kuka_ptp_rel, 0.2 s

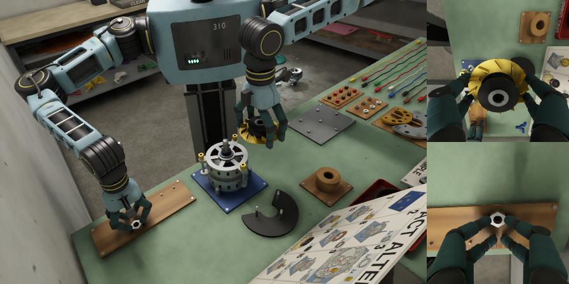R joints 73 55 -84 98 -101 83 -74, 483 -260 24, 0 0 -100, 46 -89 0, 19, tips 18 -18 130, 19 18 130, -19 12 128, -19 -9 127. L joints 122 32 -110 111 -65 80 101, 408 84 195, 0 1 -100, 87 49 1, 85, tips 19 51 132, 19 -51 132, -19 -50 132, -19 51 132. Torso joints 700. Base. Camera 917 -51 611, -76 3 -65, 11 99 -9

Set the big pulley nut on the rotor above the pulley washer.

R: PTP_REL {A1 0.19, A2 0.03, A3 0.11, A4 0.19, A5 0.14, A6 0.28, A7 0.12}
R: GRIP(3.9)
R: SET_thumb({thumb_x 0.0, thumb_y 1.8, thumb_z 0.1})
R: SET_index({index_x 0.0, index_y -1.2, index_z -0.7})
R: SET_middle({middle_x 0.0, middle_y 1.9, middle_z 1.6})
R: SET_ring({ring_x 0.0, ring_y 0.8, ring_z 0.8})
L: PTP_REL {A1 -0.75, A2 -6.55, A3 1.86, A4 -2.54, A5 1.03, A6 -0.80, A7 4.02}
L: GRIP(70.4)
